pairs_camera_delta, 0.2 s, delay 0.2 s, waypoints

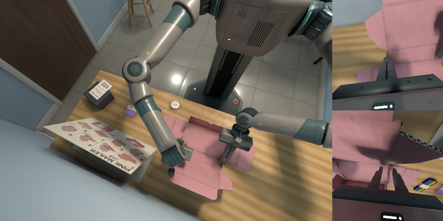R 73 172 870, 18 4 98, -92 -34 18, 36. L 274 240 817, -18 82 55, -93 -33 18, 2. Base. Camera 1753, -5 -39 -92

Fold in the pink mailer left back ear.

R: position x=+0 y=+0 z=+0 grip=-36 | L: position x=+1 y=+1 z=+3 rotation rx=+0.0 ry=-0.1 rz=+0.0 grip=-2 | base forward=+0 left=+0 turn_left=+0.0
